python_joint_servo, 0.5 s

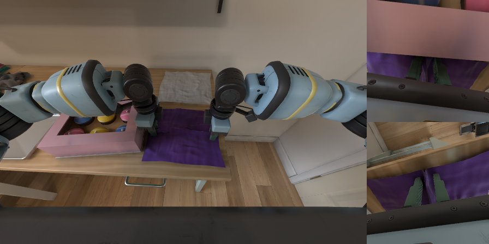R joints 116 33 -89 113 87 -90 -6, 451 -110 13, 0 1 -100, -100 8 0, 24. L joints 114 32 -86 109 86 -92 -18, 469 112 13, 0 0 -100, 100 -6 0, 23. Torso joints 369. Base. Head 0 52. Camera 202 0 403, 62 0 -79, 0 -100 0
right.servo_j([2.031, 0.577, -1.559, 1.966, 1.516, -1.564, -0.103])
right.gripper.move(0.024)
left.servo_j([1.991, 0.562, -1.507, 1.894, 1.496, -1.604, -0.306])
left.gripper.move(0.023)
torso.move(0.369)
base.move(0.000, 0.000, 0.000)
head.move(0.000, 0.908)

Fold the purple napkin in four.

right.servo_j([2.025, 0.582, -1.560, 1.969, 1.509, -1.555, -0.105])
right.gripper.move(0.013)
left.servo_j([1.987, 0.562, -1.510, 1.895, 1.489, -1.600, -0.305])
left.gripper.move(0.013)
head.move(-0.001, 0.908)
